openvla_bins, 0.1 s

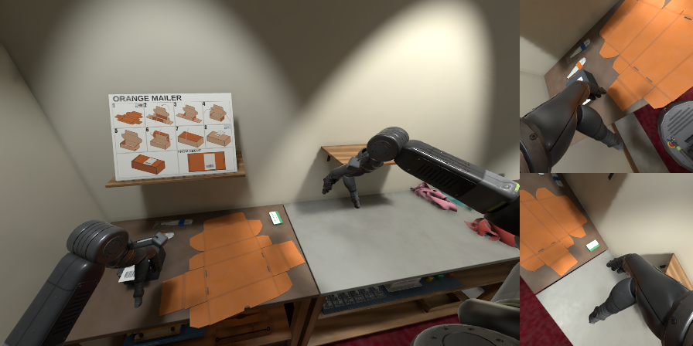R 266 80 576, 13 90 41, -52 -29 80, 96, tips 15 -12 123, 21 106 124, 4 106 125, -13 107 122, -28 104 102. L -310 307 483, 6 98 18, 17 17 -97, 96, tips 15 12 123, 21 -106 124, 4 -106 125, -13 -107 122, -28 -104 102. Base. Head -25 29. Camera 1454, 0 -86 -50

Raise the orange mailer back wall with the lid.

119 140 137 124 130 125 255 128 128 128 128 128 128 128 128 128 128 128 128 128 128 128 128 128 128 128 128 128 255 128 128 128 128 128 128 128 128 128 128 128 128 128 128 128 128 128 128 128 128
